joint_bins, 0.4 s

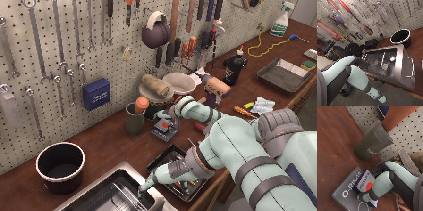R joints -19 37 30 121 53 -103 65, 273 -556 1012, -6 -6 -100, 71 -71 0, 57, tips 13 4 105, 18 73 105, 3 73 105. L joints 128 34 -87 101 -118 95 -114, 401 -62 1323, 0 0 -100, -100 0 0, 81, tips 13 10 103, 18 -89 104, 3 -89 105. Torso joints 397. Camera 529 229 1837, -21 -73 -65, -98 17 12

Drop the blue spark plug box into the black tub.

128 128 128 129 129 126 129 128 129 136 128 127 119 128 128 124 128 128 128 128 128 128 128 128 255 128 128 128 128 128 128 128 128 128 128
